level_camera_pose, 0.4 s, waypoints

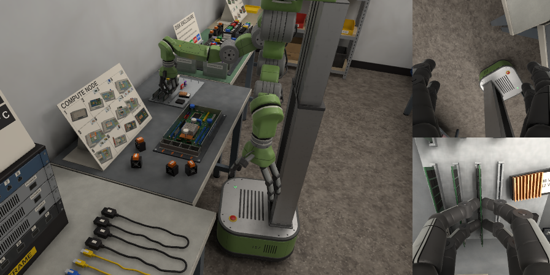R -167 823 1580, 0 100 0, 94 0 -35, 0, tips 19 -8 146, 18 7 146, -18 7 146, -18 -8 146. L 176 684 739, 0 100 0, -73 0 68, 126, tips 18 74 147, 18 -74 147, -18 -74 147, -18 74 147. Base. Camera 863, 2 58 82, 100 -4 0
R458706645500600500594500465000t500500500i500500500m500500500r500500500 L544671435500600500427500568126t500500500i500500500m500500500r500500500 B500500500

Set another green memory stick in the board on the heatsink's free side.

R458703645t500508496i500488495m500487494r500513494
